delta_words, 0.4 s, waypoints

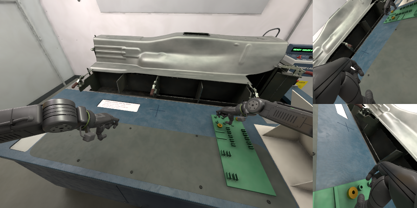R 380 511 458, 0 100 0, -49 0 87, 22, tips 13 16 91, 13 64 92, 6 36 62, -8 34 55, -18 33 50. L -185 393 287, -1 100 0, -50 -1 -87, 22, tips 14 -15 91, 14 -64 91, 5 -37 63, -8 -34 55, -18 -33 50. Base. Head 0 40. Camera 1329, 0 65 76, 100 0 0

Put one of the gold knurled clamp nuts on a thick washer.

R down 55 ccw 1t500500500i500500500m500500500r500500500l500500500 L right 0 tipaway 0 open 1t500500500i500500500m500500500l500500500 B500500500 E501500
